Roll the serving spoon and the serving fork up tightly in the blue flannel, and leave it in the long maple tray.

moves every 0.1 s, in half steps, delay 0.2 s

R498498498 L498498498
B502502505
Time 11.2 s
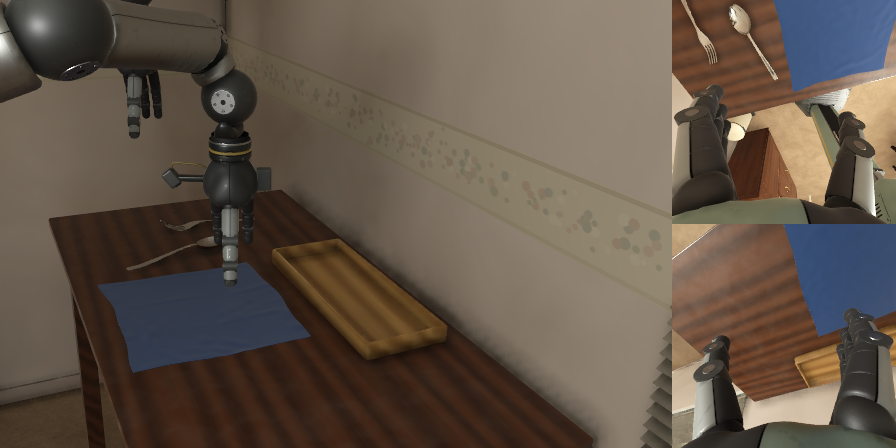C522 R466611498500600500489500599126t500425645i523574647m500574647r477574647e435524432 L413582582500600500511500401126t500576645i523426647m500426647r477426647e339497589

B507507518
B512514535
B517520550
B521524559
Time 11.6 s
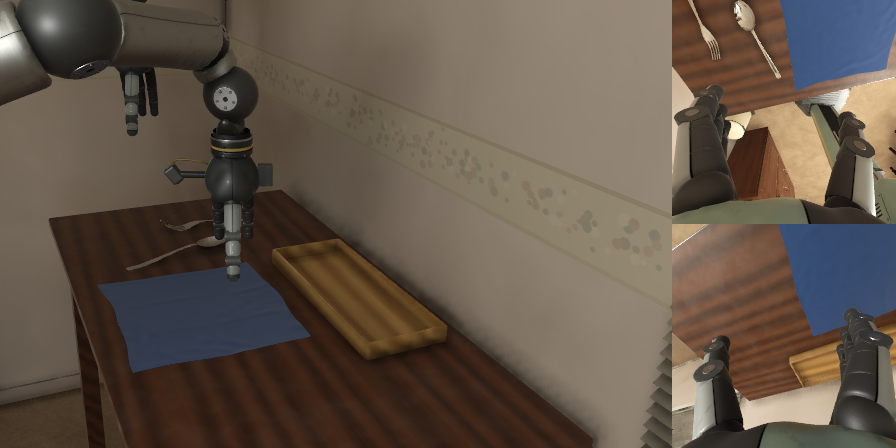C522 R467611508500600501484499599126t500425645i523574647m500574647r477574647e439524441 L409582589500600501517501401126t500576645i523426647m500426647r477426647e334497592

B523526564
B522525563
B519522557
B515518544
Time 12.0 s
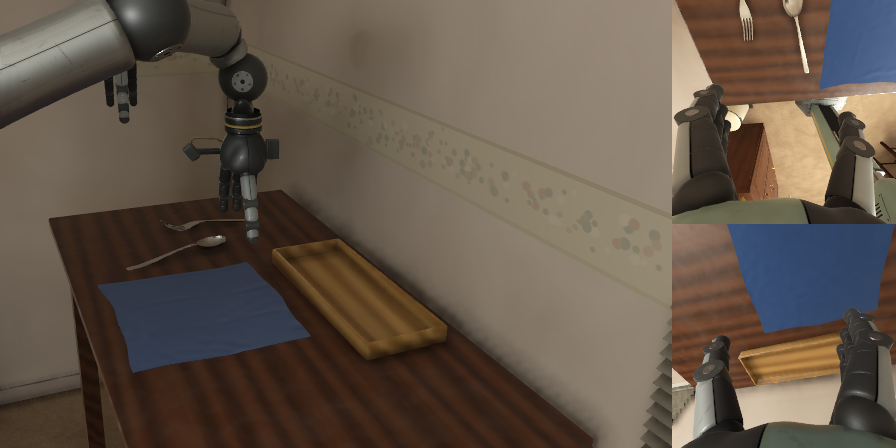C522 R465612546499600500466500594126t500425645i523574647m500574647r477574647e450524473 L393583615500600500535500406126t500576645i523426647m500426647r477426647e319497602

B509511528
B504504513
hold
hold
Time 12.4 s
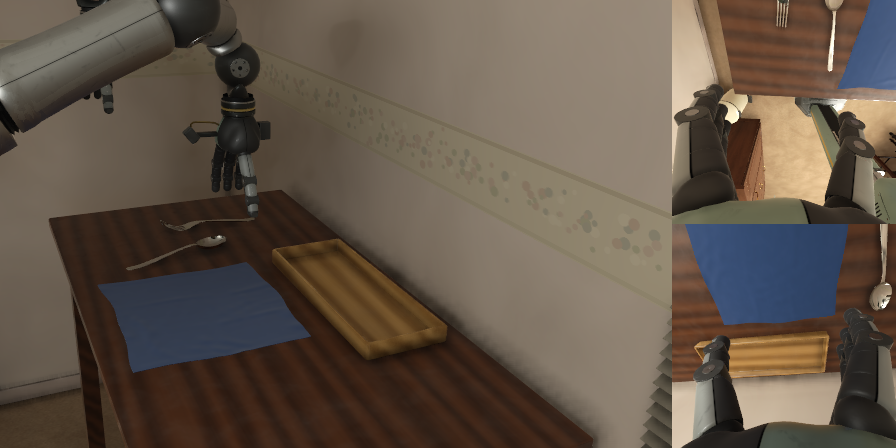C522 R460611564500600500457500590126t500425645i523574647m500574647r477574647e453524490 L382583625500600500544500410126t500576645i523426647m500426647r477426647e309497606

hold
hold
hold
hold
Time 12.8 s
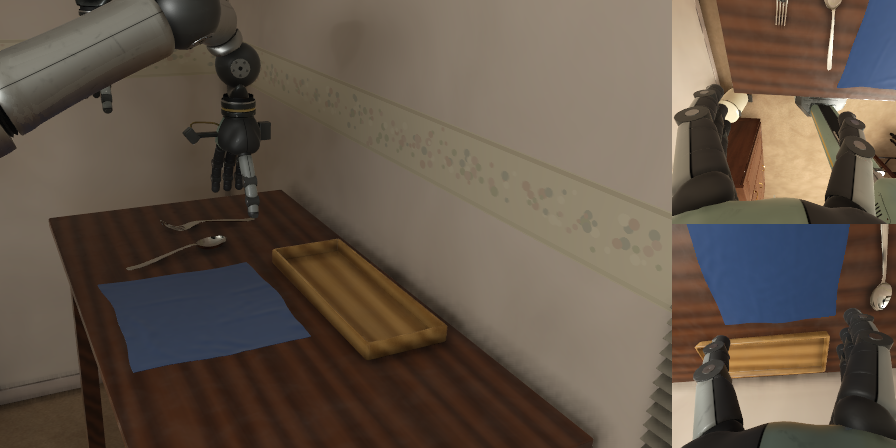C522 R461611562499600500457500590126t500425645i523574647m500574647r477574647e453524490 L382582624500600500543500410126t500576645i523426647m500426647r477426647e310497606

R500498494
hold
hold
hold
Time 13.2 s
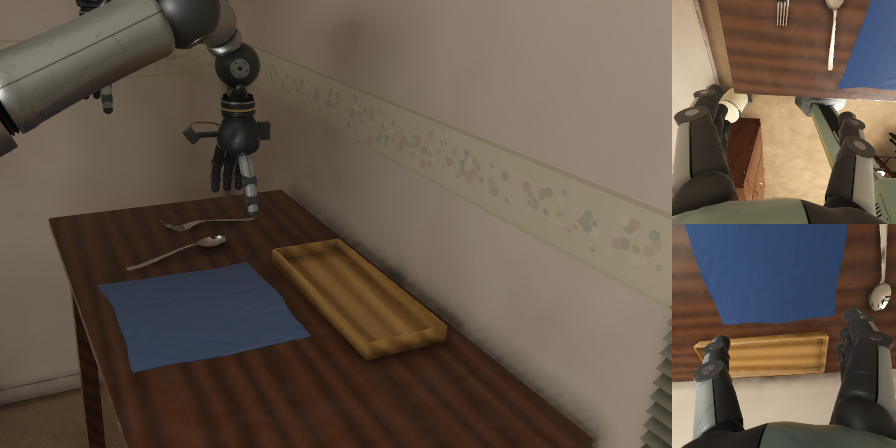C522 R461611563499600500457500590126t500425645i523574647m500574647r477574647e453524490 L382582624500600500544500410126t500576645i523426647m500426647r477426647e310497606

L498500500
L496500502498498498500
L494500506496494496500
L492500510496490494500
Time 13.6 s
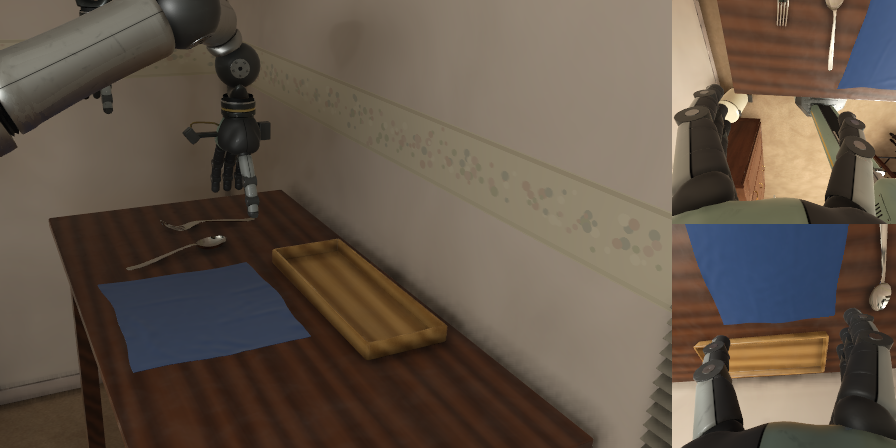C522 R461611563499600500457500590126t500425645i523574647m500574647r477574647e453524490 L382583625500600500544499410126t500576645i523426647m500426647r477426647e309497606

L490504512494488492500
L489506516492488490500
L487510521490486488500
L487514523487484486500
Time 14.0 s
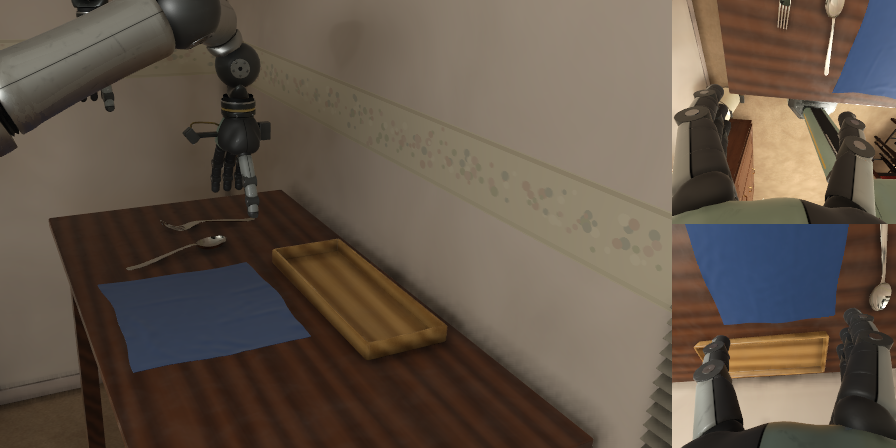C522 R461611563499600500457500590126t500425645i523574647m500574647r477574647e453524490 L381584628506600494551492414126t500576645i523426647m500426647r477426647e304502609

L487520523485482487500
L489526522483482487500
L491532520481480487500e471564527
L497538516481482487500e475572531
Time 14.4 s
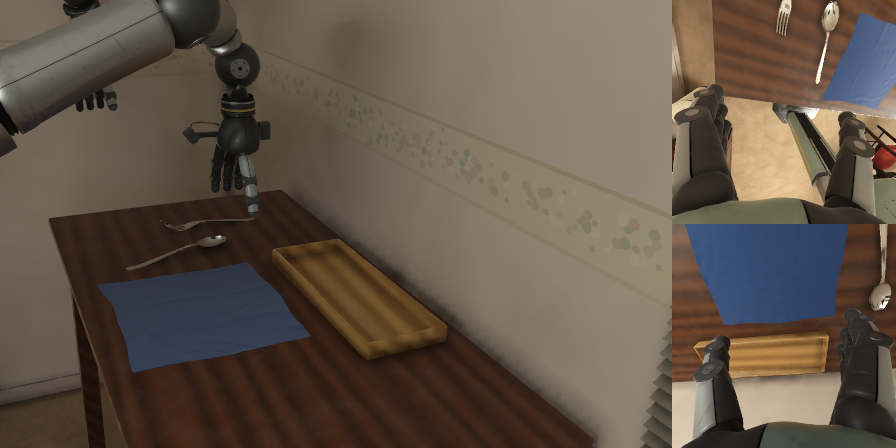C522 R461611563499600500457500590126t500425645i523574647m500574647r477574647e453524490 L378588634518597485560476424126t500576645i523426647m500426647r477426647e297512612

L503546514479484487500e481576531
L508552510475484487500e491580532
L516558503476486489500e499586534
L526562495476490489500e509586534
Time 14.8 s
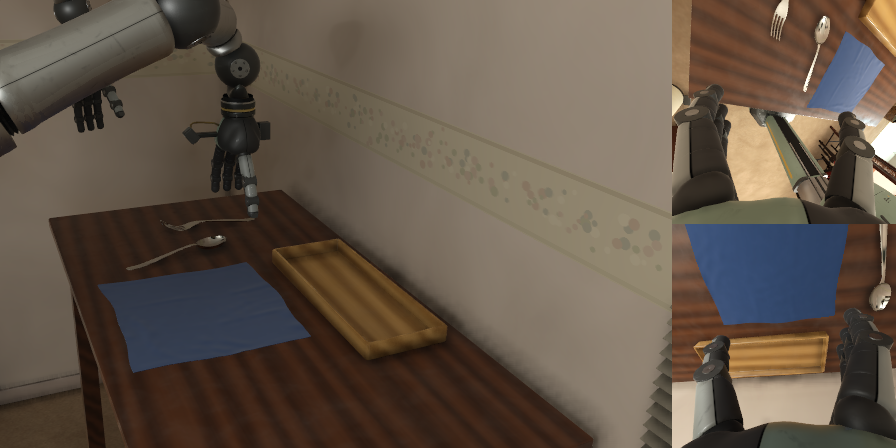C522 R461611563499600500457500590126t500425645i523574647m500574647r477574647e453524490 L379598638532591472566458438126t500576645i523426647m500426647r477426647e292529619

L535564487476494491500e523586535
L545564480476496493500e535582535
L555566474476500497500e550576538
L561562468478502499500e563570534
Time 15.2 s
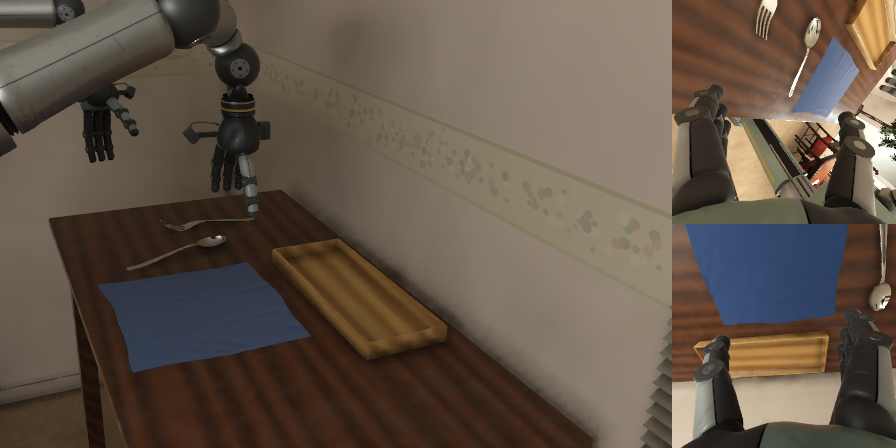C522 R461611563499600500457500590126t500425645i523574647m500574647r477574647e453524489 L387613636540581457566442452126t500576645i523426647m500426647r477426647e296547626

L565558463482506501500e567566531
L569548461486508503500e575552527
L568544457490510506500e585536523
L570538457494514506500e595524522
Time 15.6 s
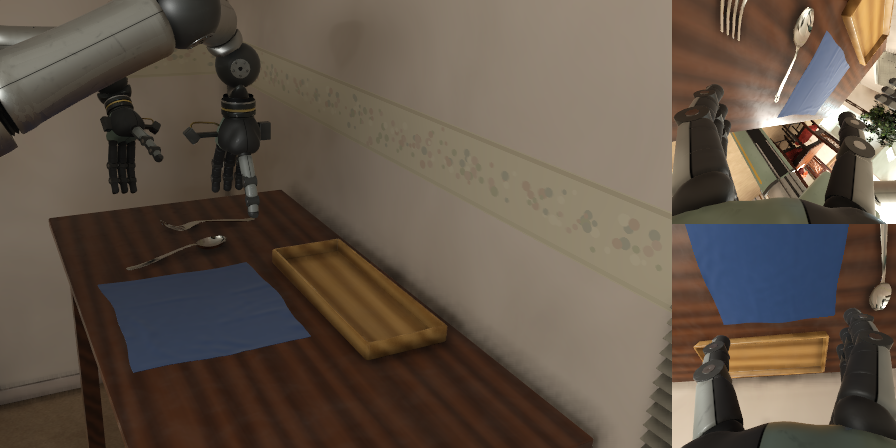C522 R461611563499600500457500590126t500425645i523574647m500574647r477574647e453524489 L401626629537573443564435459126t500576645i523426647m500426647r477426647e310561633

L568532459498514508500e599516520
L561524470504514510500e594500510
L557518476508514512500e598486506
L553510484512514512500e598476504
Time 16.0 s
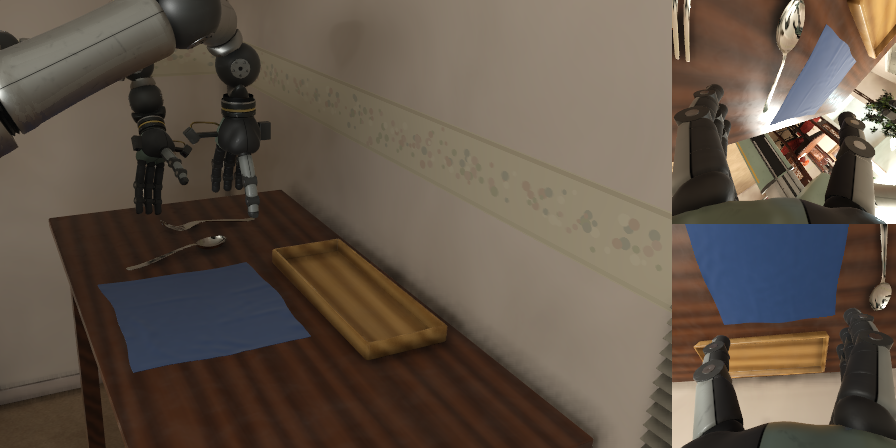C522 R461611563499600500457500590126t500425645i523574647m500574647r477574647e453524489 L416634621526574438564439454126t500576645i523426647m500426647r477426647e330564636

L546506498518514511500e592468496
L539504514524516509500e586462493
L531502529528518507500e580458487
L524498541532520505500e571454481
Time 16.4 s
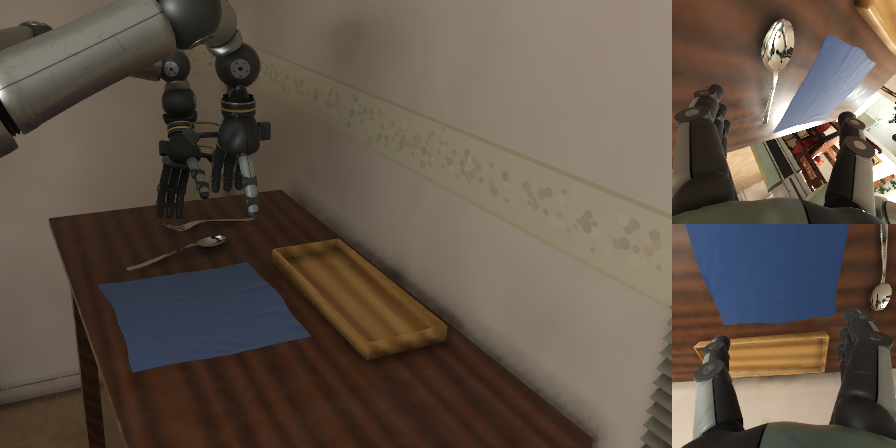C522 R461611563499600500457500590126t500425645i523574647m500574647r477574647e453524489 L427637621513583446562451439126t500576645i523426647m500426647r477426647e349557636

L516494551532520505500e565454479
L512486556532518505500e555458480
L510478558532516505500e551458478
L506474558530516507500e547460476
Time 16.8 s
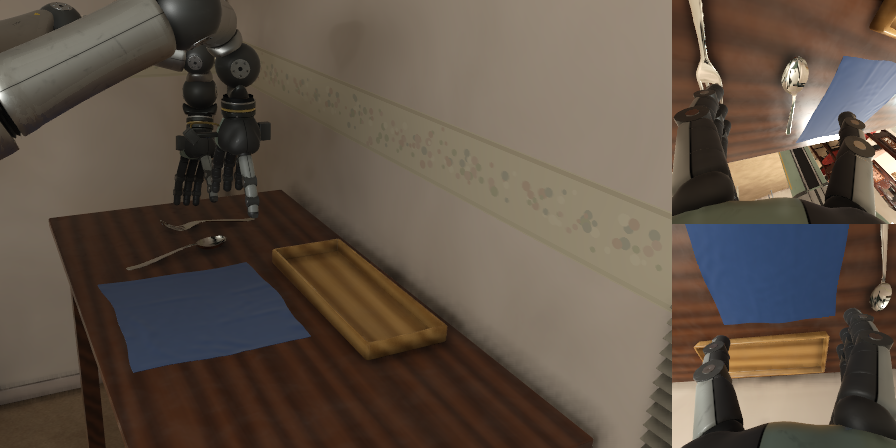C522 R461611563499600500457500590126t500425645i523574647m500574647r477574647e453524489 L431636633503594465554469421126t500576645i523426647m500426647r477426647e362547632

L506468554528514505500e541460476
L504466550524510505500e533468479
L502468544520508503500e529474481
L501470536518508503500
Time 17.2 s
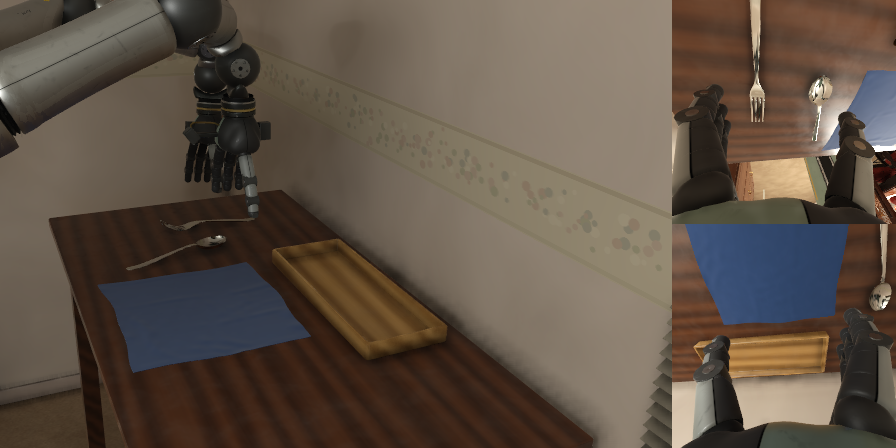C522 R461611563499600500457500590126t500425645i523574647m500574647r477574647e453524489 L432630646496599485546489412126t500576645i523426647m500426647r477426647e370538628

L501474526514506503500
L501480516510502502500
L500488508506502500500
hold
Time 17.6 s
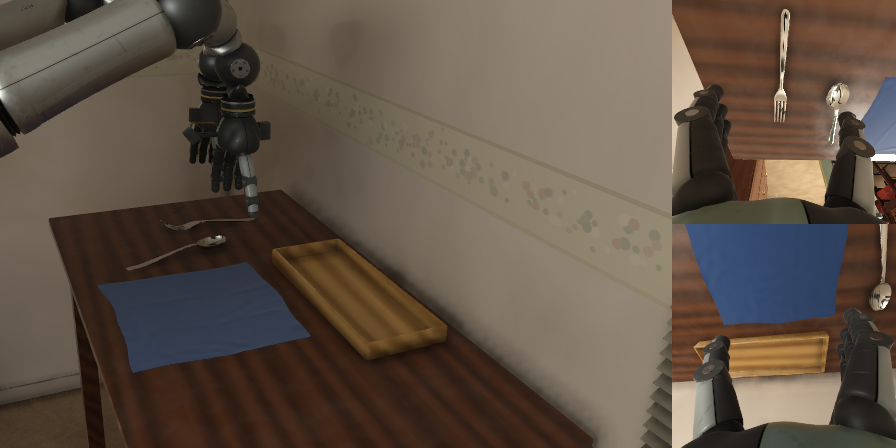C522 R461611563499600500457500590126t500425645i523574647m500574647r477574647e453524489 L433625653494600496543499410126t500576645i523426647m500426647r477426647e372534625

hold
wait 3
L496496494
hold
hold
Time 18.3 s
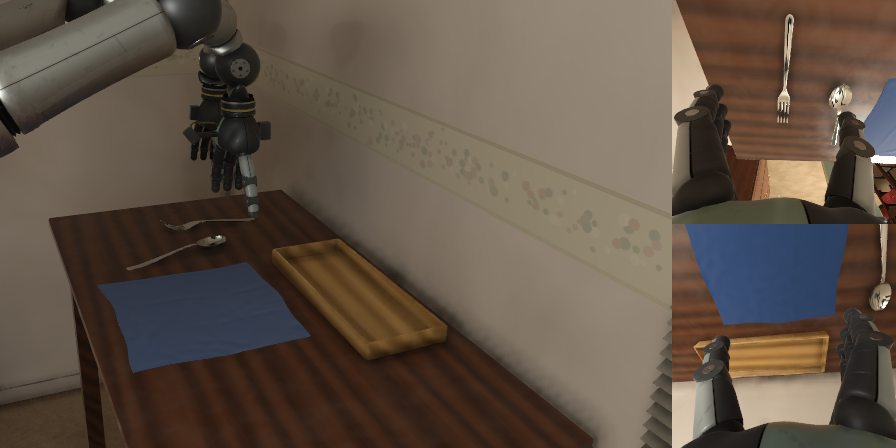C522 R461611563499600500457500590126t500425645i523574647m500574647r477574647e453524489 L433625654494600497542500409126t500576645i523426647m500426647r477426647e372534625

hold
R505502484500484500500t500503500i500497500m500497500r500497500e498486494 L500502496t500497500i500503500m500503500r500503500
R513506467500466500500t500506500i500494500m500494500r500494500e501478480 L498508496t500493500i500507500m500507500r500507500
R518510453500452500500t500509500i500491500m500491500r500491500e511482468 L498512496t500490500i500509500m500509500r500509500
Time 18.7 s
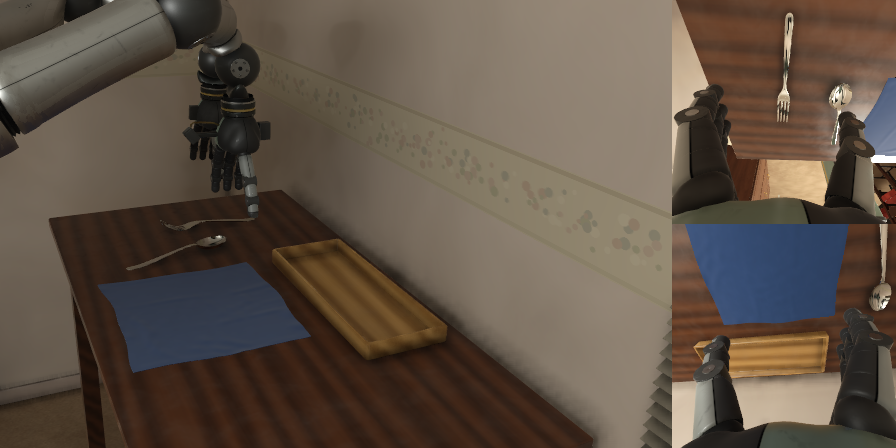C522 R461612562499600500455500589126t500425645i523574647m500574647r477574647e453522489 L432624654494600497542499409126t500576645i523426647m500426647r477426647e372534626

R522512445500444500500t500510500i500490500m500490500r500490500e516488461 L498514496t500489500i500510500m500510500r500510500
R522512447500440500500t500510500i500489500m500489500r500489500e519496463 L500514496t500490500i500510500m500510500r500510500
R520512453500440500500t500508500i500489500m500489500r500489500 L498516496t500492500i500511500m500511500r500511500
R520512453500438502500t500506499i500489499m500489499r500489499 L498518498t500494500i500511500m500511500r500511500
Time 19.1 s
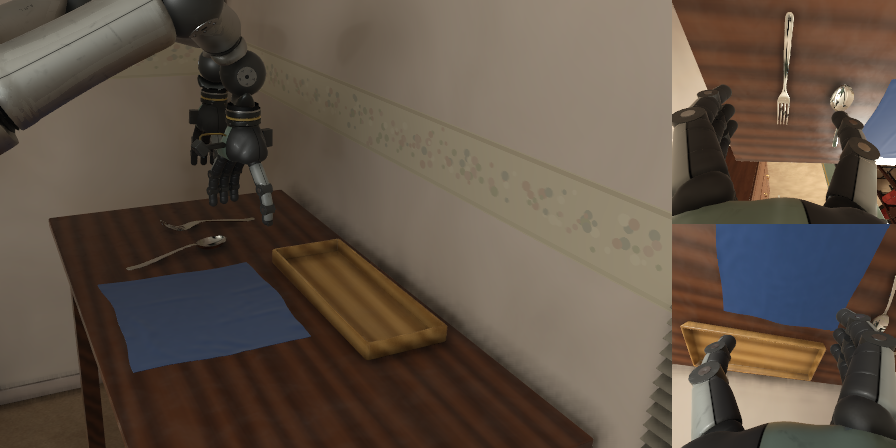C522 R465614553500600500425500567110t500435646i523562647m500562647r477562647e456519480 L432628654494600497542500409110t500565645i523437647m500437647r477437647e372535626

R520512449500436500500t500506499i500489499m500489499r500489499 L498520498t500495500i500511500m500511500r500511500
R522512447500438500500t500506500i500489500m500489500r500489500 L498522496t500494500i500511500m500511500r500511500
R522510449500438500500t500508499i500489500m500489500r500489500 L498522496t500493499i500511500m500511500r500511500
R522512449500438500500t500509499i500489500m500489500r500489500 L500524496502500500500t500492499i500511500m500511500r500511500
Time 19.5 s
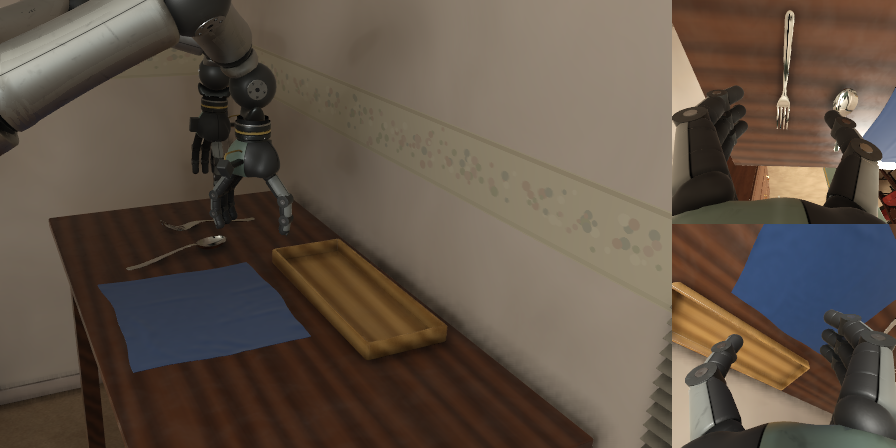C522 R470617542500600500403500524089t500443645i523549646m500549646r477549646e459517471 L432632654494600497542500409090t500557646i523450647m500450647r477450647e372538626

R522512449500438500500t500510500i500488500m500488500r500488500e501486472 L500524496t500491500i500512500m500512500r500512500
R522512447500438500500t500510500i500488500m500488500r500488500e507496470 L498524496t500490500i500512500m500512500r500512500
R520512447500438500500t500510500i500495500m500495500r500495500e518514461 L498522498t500490500i500512500m500512500r500512500
R520514447500438500500t500510500i500495500m500495500r500495500e524526459 L498522498t500490500i500512500m500512500r500512500
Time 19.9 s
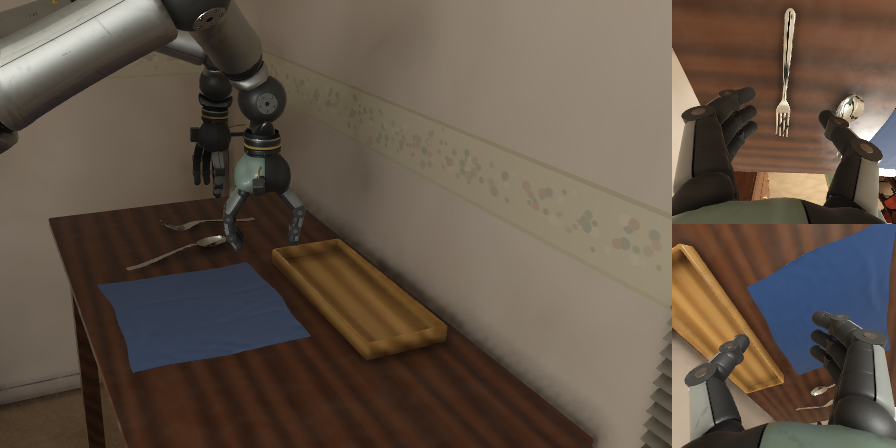C522 R475620532500600500403500477067t500452645i523536646m500536646r477536646e460514463 L432638653493600497542500409068t500549645i523464647m500464647r477464647e373541627

R522514449500438500500t500510500e520524461 L500520496t500490500i500506500m500506500r500506500
R522514447500436500500t500511500e520526461 L500518496t500489500i500506500m500506500r500506500
R522512449500438500500t500508499i500495499m500495499r500495499e515520463 L498516496t500488500
R522512449500438500500t500501500i500499500m500499500r500499500e513522463 L496516496t500488500
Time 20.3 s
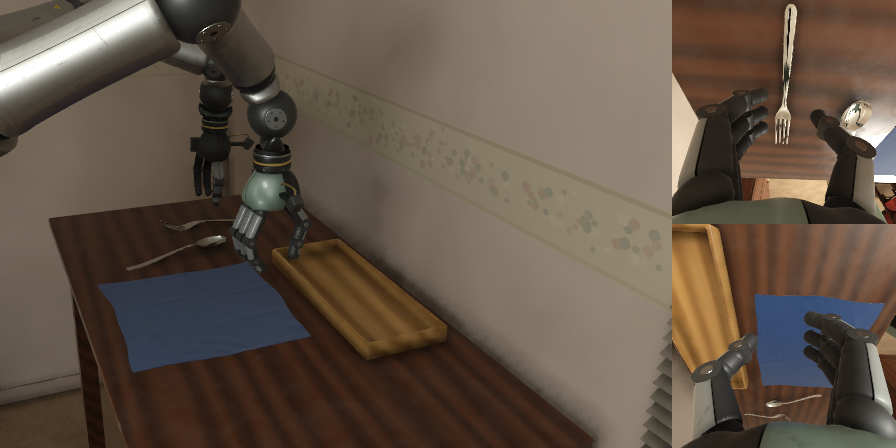C522 R480623521500600500424500435050t500462645i523530647m500530647r477530647e465519453 L432643653494600497542500409046t500538645i523475647m500475647r477475647e374543627

R520512449500436500500t500501500e514528459 L498516498t500496499i500503499m500503499r500503499
R518512451500438500500t500505499i500498500m500498500r500498500e513524463 L500512498t500487496i500507498m500507498r500507498
R518512453500438500500t500516497i500493499m500493499r500493499e507514470 L500512496t500497500i500499500m500499500r500499500
R520512451500444500500t500502500i500501500m500501500r500501500e507520466 L498510496t500496499i500501500m500501500r500501500
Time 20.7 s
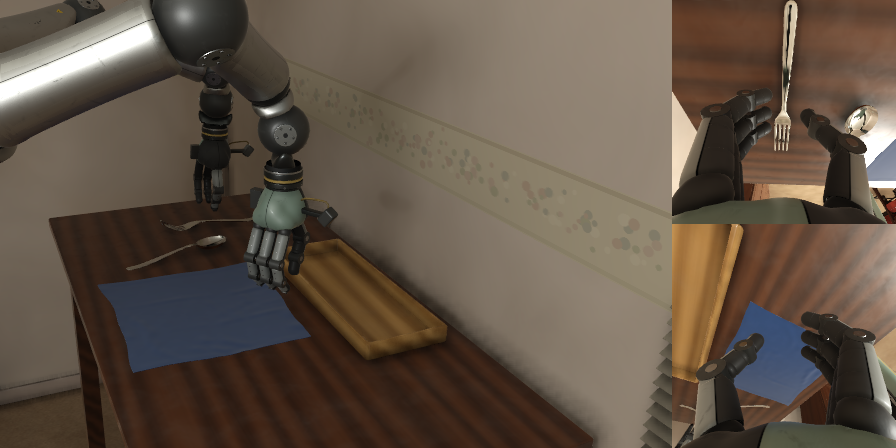C522 R485626510500600500462500407044t500467645i523528646m500528646r477528646e467524443 L432647654494600497542500409031t500528645i523479647m500479647r477479647e375546627

R522512449500454500500e507524464 L498508498t500501501i500497501m500497501r500497501
R520512451500462500500 L498506498
R514508461500472500500e501512478 L498504498t500500501i500498500m500498500r500498500
R507504478500486500500e502508490 L498502498
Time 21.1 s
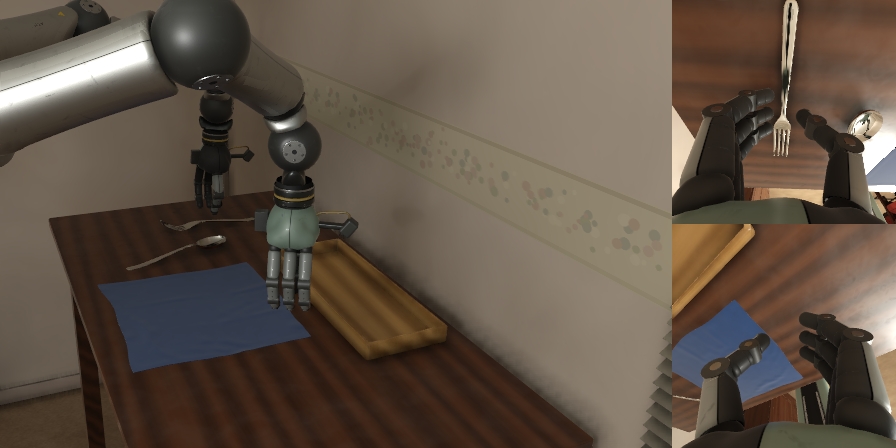C522 R490629500500600500501500400038t500472644i523528646m500528646r477528646e468527434 L432650653494600497542500409026t500524644i523480646m500480646r477480646e375547627

Re502506502
hold
hold
hold
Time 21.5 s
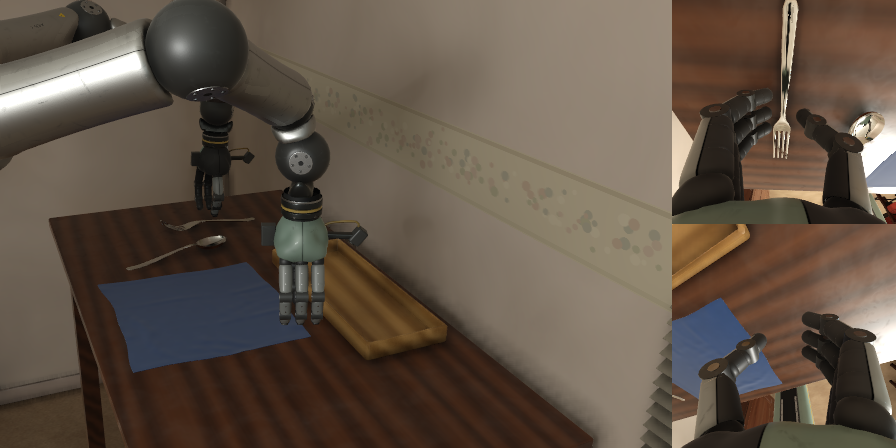C522 R492631496500600500510500401041t500470645i523529646m500529646r477529646e468528432 L432651653494600498542501409028t500524645i523478646m500478646r477478646e375547627

hold
R498496498
hold
R496498496
hold
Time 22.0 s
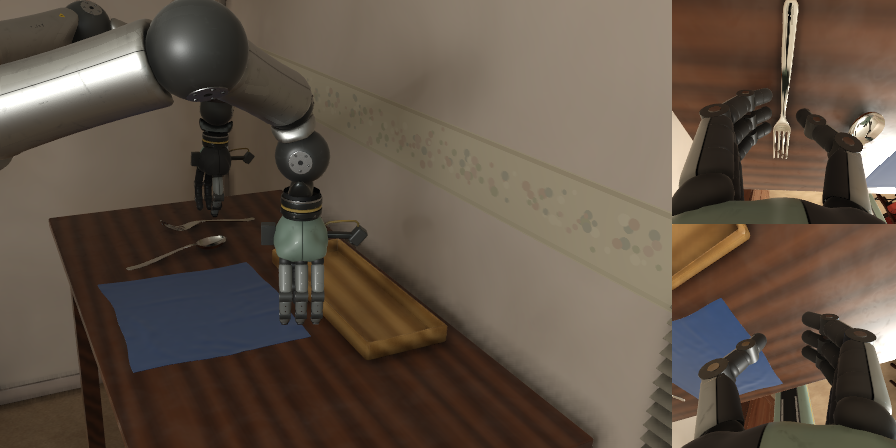C522 R492630496500600500510500401041t500470645i523529646m500529646r477529646e468528432 L432651653494600498542500409028t500524645i523478646m500478646r477478646e375547627

R498498498
hold
L498504498
L498516498500498500500
L498524498
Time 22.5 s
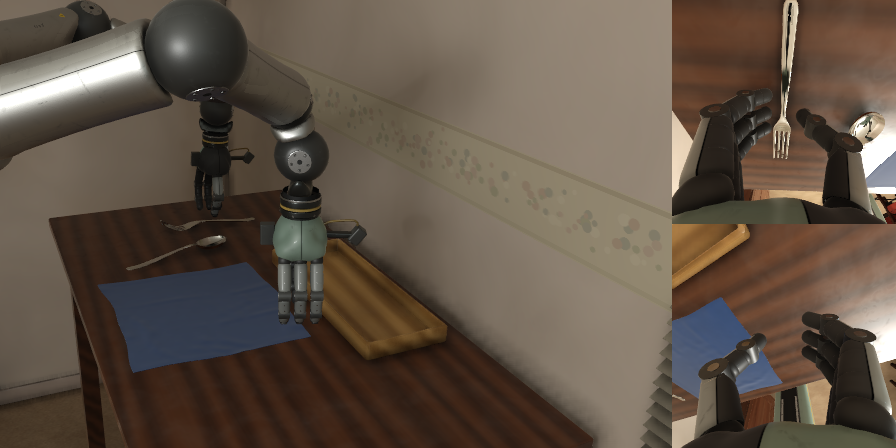C522 R492630496500600500510500401041t500470645i523529646m500529646r477529646e468528432 L432651653494600498542500409028t500524645i523478646m500478646r477478646e375548627

L498522498498498500500
L498514498
L498506498
hold
